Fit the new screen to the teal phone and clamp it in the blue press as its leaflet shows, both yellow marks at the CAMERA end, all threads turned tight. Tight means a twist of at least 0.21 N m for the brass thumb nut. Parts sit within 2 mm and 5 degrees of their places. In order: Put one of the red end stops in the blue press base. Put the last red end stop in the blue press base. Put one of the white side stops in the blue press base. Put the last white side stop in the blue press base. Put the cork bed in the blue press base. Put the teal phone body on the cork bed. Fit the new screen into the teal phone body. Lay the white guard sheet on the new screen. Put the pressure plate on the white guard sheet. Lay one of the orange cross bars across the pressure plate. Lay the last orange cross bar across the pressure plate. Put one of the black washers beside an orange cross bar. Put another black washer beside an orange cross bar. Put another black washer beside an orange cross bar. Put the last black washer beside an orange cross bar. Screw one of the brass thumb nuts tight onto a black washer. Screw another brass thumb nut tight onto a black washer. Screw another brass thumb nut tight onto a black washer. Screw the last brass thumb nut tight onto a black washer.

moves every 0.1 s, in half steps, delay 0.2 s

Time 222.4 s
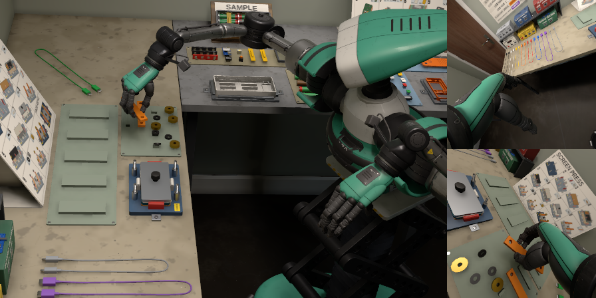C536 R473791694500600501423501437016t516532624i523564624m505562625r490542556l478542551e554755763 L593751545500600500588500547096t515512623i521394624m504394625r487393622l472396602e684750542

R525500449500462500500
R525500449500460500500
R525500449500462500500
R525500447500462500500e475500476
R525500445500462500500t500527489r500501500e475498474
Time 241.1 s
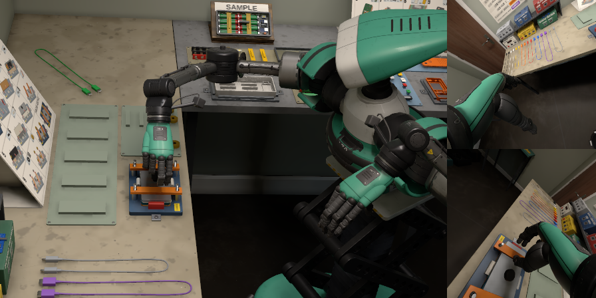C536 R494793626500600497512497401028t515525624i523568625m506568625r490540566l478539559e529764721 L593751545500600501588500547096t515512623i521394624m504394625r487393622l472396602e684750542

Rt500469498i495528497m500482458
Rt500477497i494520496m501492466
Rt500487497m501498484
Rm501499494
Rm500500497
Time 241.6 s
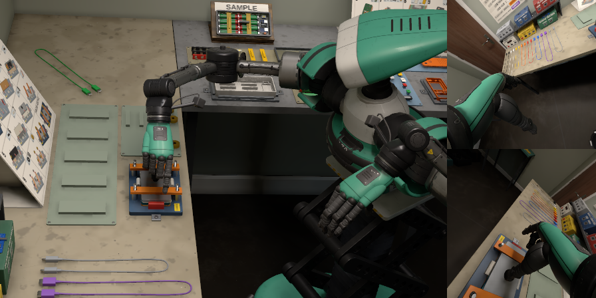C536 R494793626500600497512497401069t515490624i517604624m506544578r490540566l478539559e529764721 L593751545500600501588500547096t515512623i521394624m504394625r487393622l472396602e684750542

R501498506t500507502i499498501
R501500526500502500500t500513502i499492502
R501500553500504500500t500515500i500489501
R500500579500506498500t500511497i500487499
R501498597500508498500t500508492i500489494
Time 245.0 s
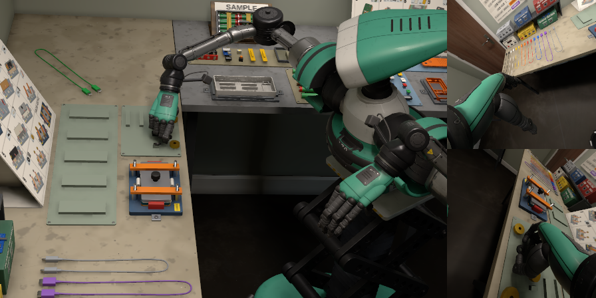C536 R494815698500600500484500401017t517525606i517569607m506543575r490540566l478539560e563753769 L593751545500600500588500547096t515512623i521394624m504394625r487393622l472396602e684750542

Rt500503500i500498500
Rt501508500i501492500
Rt501506500i500499500
Rt500502499i500498499m500500498r500500498l500500498
Rt500499500i500497500m500500499r500500499l501500500
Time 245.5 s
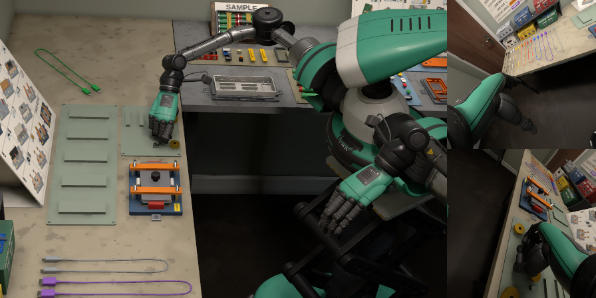C536 R494815698500600499484499401010t517529607i518565608m506543575r490540566l478539560e563753769 L593751545500600500588500547096t515512623i521394624m504394625r487393622l472396602e684750542

Rt500501500m500500501
Rt500502500i500496501m500500501r500500501l500500501
Rt500504500i500496500
Rt500501499i500498499l500500499
Rt501503498i501496498m500500497r500500497l501500497
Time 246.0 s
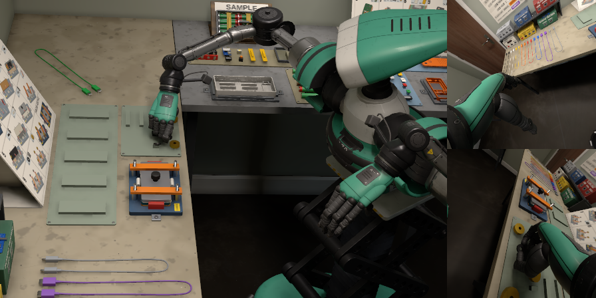C536 R494815698500600499484499401007t517531607i518562608m506543574r490540566l479539560e563753769 L593751545500600500588500547096t515512623i521394624m504394625r487393622l472396602e684750542

Ri501497498
Rt501505498i501496498m500500497r500500497l501500497
Rm500500497r500500497l500500497
Rm500500497r500500497
Rt500504498m500500497r500500497l500500498
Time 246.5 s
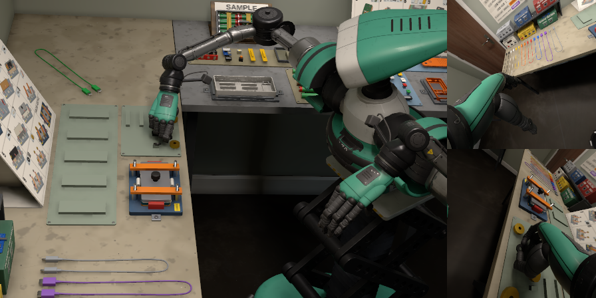C536 R494815698500600499484499401007t518531607i518562608m506543571r490540563l479539556e563753769 L593751545500600500588500547096t515512623i521394624m504394625r487393622l472396602e684750542

hold
R500496500m500500497r500501498l500501498
R500486500
R500464500
R499442496m500501498r499501499l500501499
R502422477
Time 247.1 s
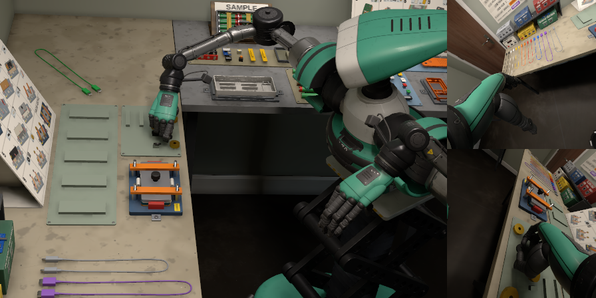C536 R494814698500600499485499401007t518531607i518562608m506543566r490541559l479540553e563753769 L593751545500600500588500547096t515512623i521394624m504394625r487393622l472396602e684750542

R505416450
R508432421
R511458399
R513480388e442526459
R514492384498500500500
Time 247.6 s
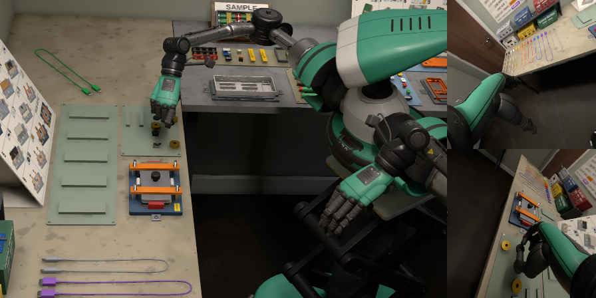C536 R495796689500600499484499401007t518531607i518562608m506544564r490542558l478541552e560754767 L593751545500600500588500547096t515512623i521394624m504394625r487393622l472396602e684750542

R514496384
R516500383
R516498383
R514498386
R513500392e453510427
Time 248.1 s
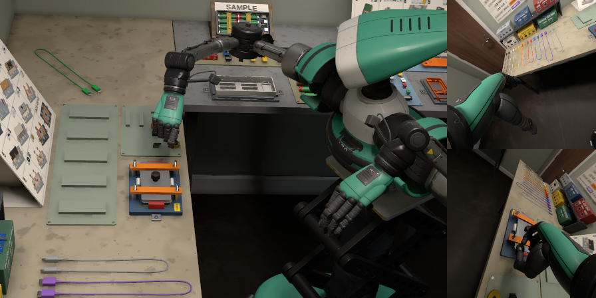C536 R499794663501600499484499401007t518531607i518562608m506544564r490542558l478541552e544761753 L593751545500600500588500547096t515512623i521394624m504394625r487393622l472396602e683751542

R513504402
R512508417
R509514433
R506518456
R504520475498500500500
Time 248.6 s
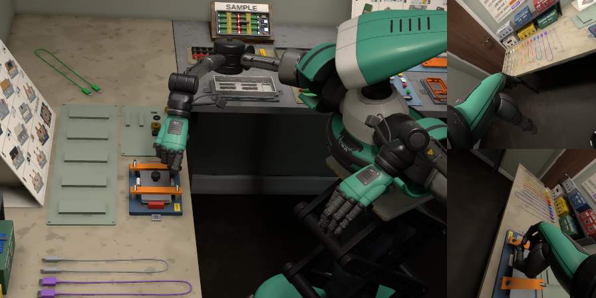C536 R503795633501600499484499401007t518531607i518562608m506544564r490542558l478541552e533765734 L593751545500600500588500547096t515512623i521394624m504394625r487393622l472396602e683751542

R500512490
hold
R502500500
hold
hold
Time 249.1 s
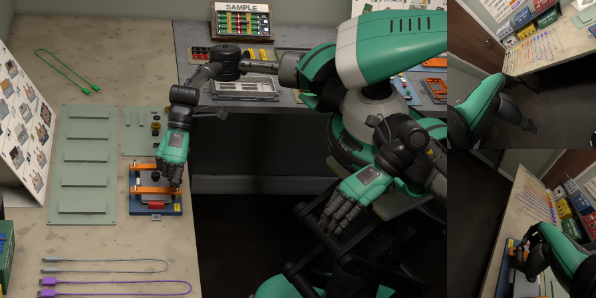C536 R503798627501600498484499401007t518531607i518562608m506544564r490542558l478541552e531766729 L593751545500600500588500547096t515512623i521394624m504394625r487393622l472396602e683751542

R500500502
hold
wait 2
R498502500
R496506501499500496500
R496510503499498494500
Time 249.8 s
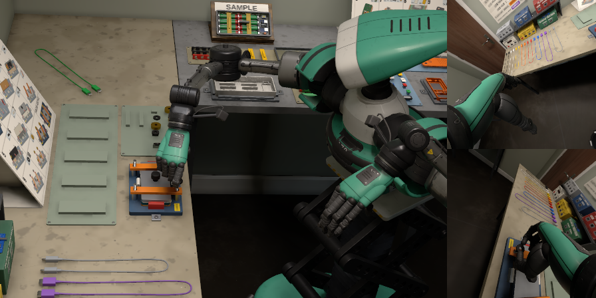C536 R504798627501600498484499401007t518531607i518562608m506544564r490542558l478541552e531766729 L593751545500600501588500547096t515512623i521394624m504394625r487393622l472396602e683751542

R496510503499498494500
R498510502
R500508500
R500510500
R500510500
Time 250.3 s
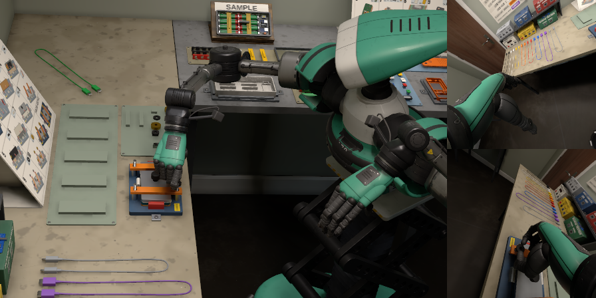C536 R503801627505600498485499401007t518531607i518562608m506544564r490542558l478541552e531768729 L593751545500600501588500547096t515512623i521394624m504394625r487393622l472396602e683751542

R500510500
R500512500
R500512502
R500512502
R500508500
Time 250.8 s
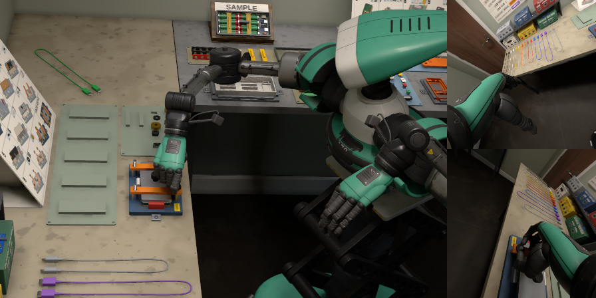C536 R503804627505600498485499401007t518531607i518562608m506544564r490542558l478541552e532769729 L593751545500600501588500547096t515512623i521394624m504394625r487393622l472396602e683751542

R500506500
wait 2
Rt500502499i500498500
Rt500500501i500499500
Rt500499500i500501500
Rt500498500i500502500
Rt500497500i500503500
Rt500496500i500504500
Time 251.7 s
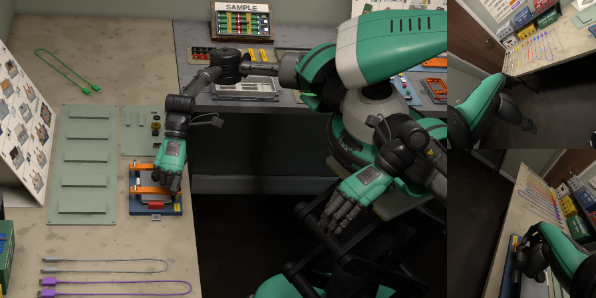C536 R503805627505600498485499401008t518530607i518562607m506544564r490542558l478541552e532769729 L593751545500600501588500547096t515512623i521394624m504394625r487393622l472396602e683751542

Rt499495500i499505500m500499504r500500502l500499502
Rt499497500m500500506l500499504
Rm500500506r500499506l500499503
Rm500500506l501498503
Rr500499505l501499503
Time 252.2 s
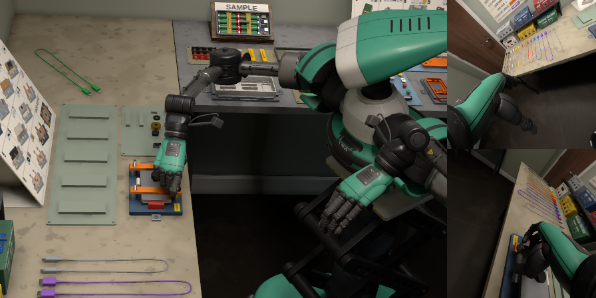C536 R503805627505600498485499401016t517525607i517568608m506544569r490542560l478540555e532769729 L593751545500600501588500547096t515512623i521394624m504394625r487393622l472396602e683751542

Rm500500503r500500502
Rr500500502
Rl500500501
Rl500500501
R500486502t500502499i500499499
R501464504500502500500t501504499i501496499m500500498r500500498l501501499
R496452525500508500500t500501500i500499500m500499500r500499500l501500501
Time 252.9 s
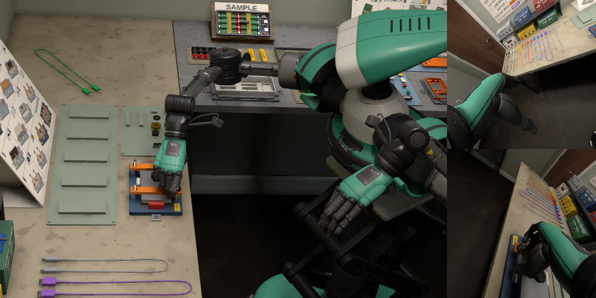C536 R503805627505600498485499401016t517525607i517569608m506544574r490540566l478539559e532769729 L593751545500600501588500547096t515512623i521394624m504394625r487393622l472396602e683751542

R488460561500516500500t500503499i500498499m500500499r500500499l501500500e517474552
R483474590500522500500t500499501i499501501m500500501r500500501l500500501
R482488603500528500500t500499500i500501501
R482496605502530500500m500500501
R480498607502534500500
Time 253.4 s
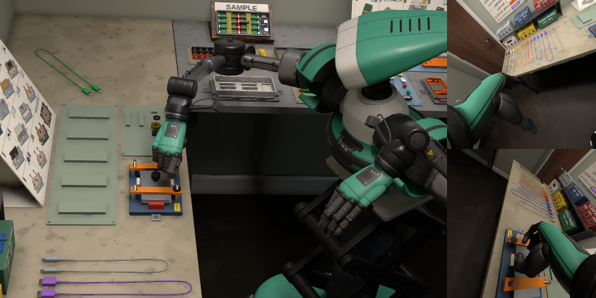C536 R501797635504600498477499403012t517528606i517566607m506543573r490540565l479539559e535765739 L593752545500600501588500547096t515512623i521394624m504394625r487393622l472396602e683751542

R482500605502536500500
R482500605502536500500
R482502603502536500500
R482500603500538500500
R481500601502538500500
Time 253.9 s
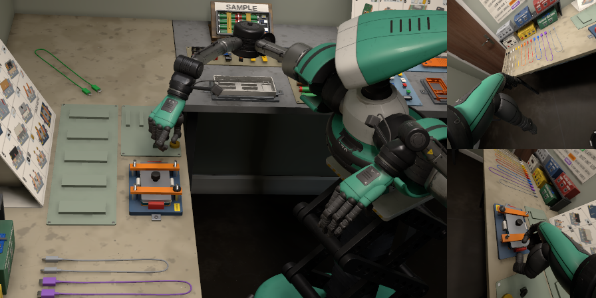C536 R496796665502600498447499415014t517527606i517567608m506544574r490540566l479539559e549759758 L593751545500600501588500547096t515512623i521394624m504394625r487393622l472396602e683751542

R481500601502536502500
R482500603502536502500
R482500605502538500500
R482502605502536500500
R482506605502534500500e548486518
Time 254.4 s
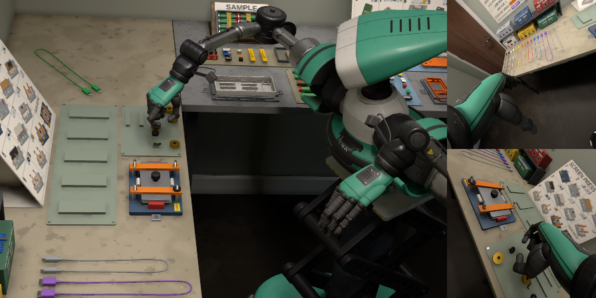C536 R490797691501600498422499437014t517527606i517567608m506544574r490540566l479539559e565752770 L593751545500600501588500547096t515512623i521394624m504394625r487393622l472396602e683751542

R483514598502530500500
R483524586502526502500
R488536567502522502500
R492542546500516500500
R496542525500512500500
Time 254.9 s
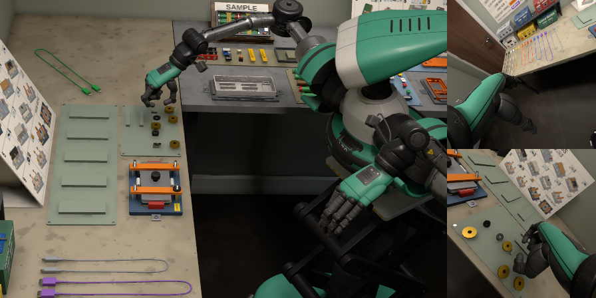C536 R485799717500600499407500462014t517527606i517567608m506544574r490540566l479539559e577747775 L593751545500600501588500547096t515512623i521394624m504394625r487393622l472396602e683751542

R498536513502508500500
R501524504
R502510502500502500500
hold
R500498500
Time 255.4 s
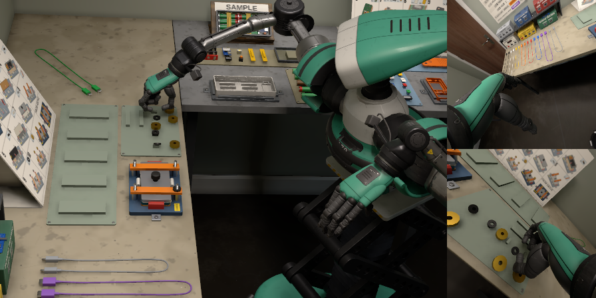C536 R484809724500600500404500472014t517527606i517567608m506544574r490540566l479539559e578746775 L593751545500600501588500547096t515512623i521394624m504394625r487393622l472396602e683751542

hold
hold
hold
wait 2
R504514501500500502500
R506528501502500502500
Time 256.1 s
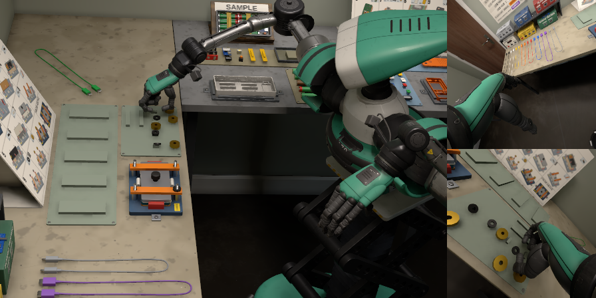C536 R484809724500600500404500472014t517527606i517567608m506544574r490540566l479539559e578746775 L593751545500600500588500547096t515512623i521394624m504394625r487393622l472396602e683751542

R506532501
R504526499
R502514500
hold
hold
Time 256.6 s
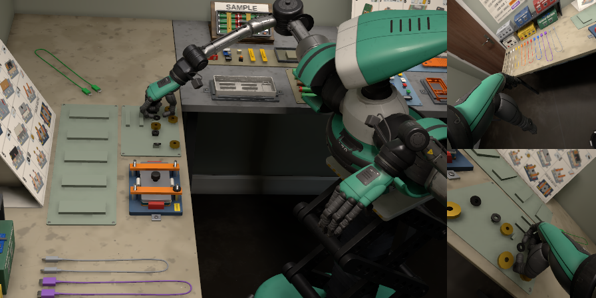C536 R485815724499600501404499473014t517527606i517567608m506544574r490540566l479539559e578746775 L593751545500600500588500547096t515512623i521394624m504394625r487393622l472396602e683751542

Rt500502500i500497500
Rt500505500i500495500
Ri500495500
Ri501495500
Ri501495500
Rt500499500i500498499
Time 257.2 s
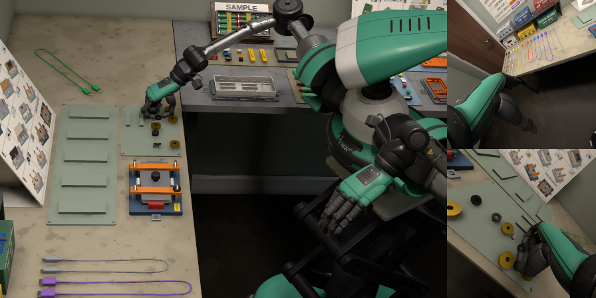C536 R485815724499600501404499473008t517530606i518563608m506544574r490540566l479539559e578746775 L593751545500600500588500547096t515512623i521394624m504394625r487393622l472396602e683751542

Rt501501499i501497498m500500497r500500497l500500498
Rt501502498l501500497
Rt501504498i501495498m500500497r500500497
Rm500500497r500500497l501501497
Rt499503499m500500497r500500497
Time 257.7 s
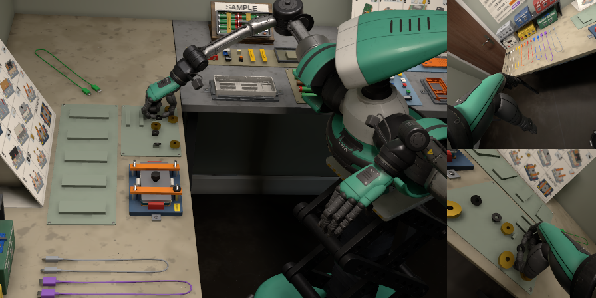C536 R485815724499600501404499473008t518530606i518562608m506544572r490540564l479539558e578746775 L593751545500600501588500547096t515512623i521394624m504394625r487393622l472396602e683751542

Rm500500497r500500497l500500498
Rm500500497r500500497l500500498
R500500500
R500496500m500501497r500501498l500501498
R500492500
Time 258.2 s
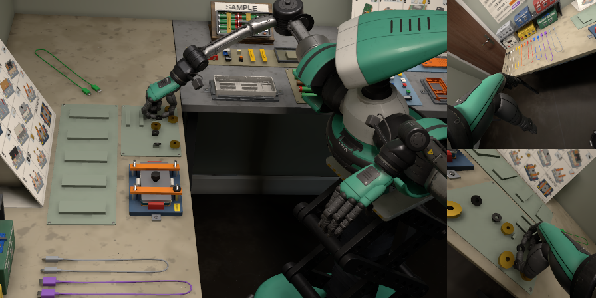C536 R485815724499600501404499473007t518531606i518562608m506544567r490540560l479540554e578746775 L593751545500600501588500547096t515512623i521394624m504394625r487393622l472396602e683751542

R500492500
Rr500502499l500501500
hold
hold
R498476502
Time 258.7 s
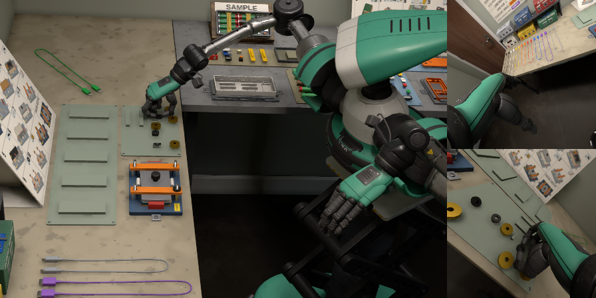C536 R485814724499600501404500473007t518531606i518562608m506545564r490542557l478541552e578746775 L593751545500600500588500547096t515512623i521394624m504394625r487393622l472396602e683751542

R498448502
R500420500
R500408500e511504504
R500406500
R498412500
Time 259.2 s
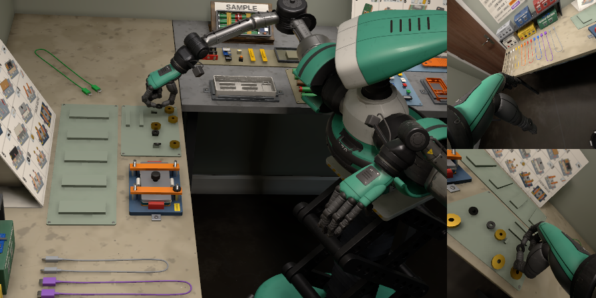C536 R485802724499600501404499472007t518531606i518562608m506545564r490543557l478541552e580745775 L593751545500600500588500547096t515512623i521394624m504394625r487393622l472396602e683751542

R498426500
R498438500
R500462500
hold
hold
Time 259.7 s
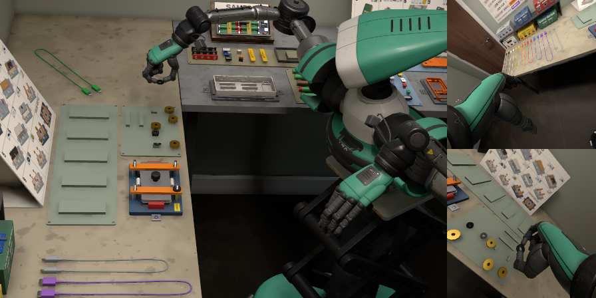C536 R485783724499600500404499472007t518531606i518562608m506545564r490543557l478541552e580746775 L593752545500600501588500547096t515512623i521394624m504394625r487393622l472396602e683751542

hold
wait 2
R497500494
R492500479
R483498460500498500500
R477498439500496500500
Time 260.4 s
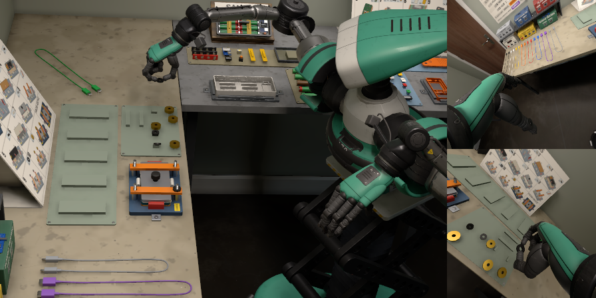C536 R485782723499600500404500472007t518531606i518562608m506545564r490543557l478541552e579746775 L593751545500600500588500547096t515512623i521394624m504394625r487393622l472396602e683751542

R472498422
R470496408
R473496403500502500500
R479498404500506500500e420544449
R482500412500510502500e425554444 Le500500500
